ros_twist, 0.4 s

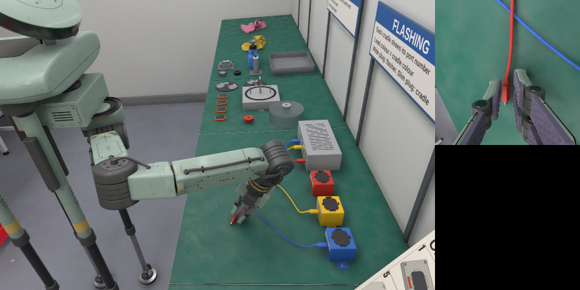R 628 -189 832, -39 18 -90, 81 -39 -43, 14. Base. Camera 653 -841 1525, -8 82 -57, 99 4 -9

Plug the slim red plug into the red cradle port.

twist: {linear: {x: 0.000, y: 0.001, z: -0.020}, angular: {x: 0.00, y: 0.00, z: 0.00}}
gripper: {position: 0.014}
cmd_vel: {linear: {x: 0.000, y: 0.000}, angular: {z: 0.000}}
